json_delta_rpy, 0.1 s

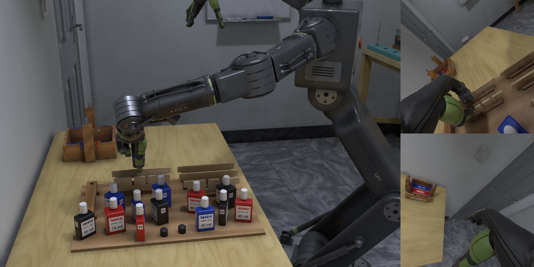R 424 52 386, 0 0 -100, 100 0 0, 96, tips 15 -12 123, 21 106 124, 4 106 125, -13 107 122, -28 104 102. L 419 563 91, 3 -7 -100, -50 86 -7, 9, tips 16 -35 123, 23 -59 125, 6 -59 124, -10 -40 65, -21 -39 59. Base. Camera -116 1509 611, 33 -87 -37, -93 -36 0

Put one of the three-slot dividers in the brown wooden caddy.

{"left": {"position": {"x": 0.0, "y": -0.7, "z": -9.8}, "grip": 0.16, "little": {"little_x": -1.0, "little_y": 0.0, "little_z": -0.1}}}
